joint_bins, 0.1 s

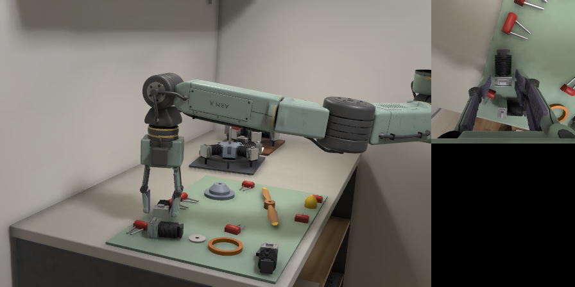R joints -68 93 86 67 89 95 71, 750 361 43, 0 0 -100, -94 -34 0, 48. Torso joints 618. Base. Camera 260 1296 442, 36 -90 -24, -92 -38 5

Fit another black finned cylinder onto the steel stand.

128 127 129 128 128 127 128 102 128 128 128 128
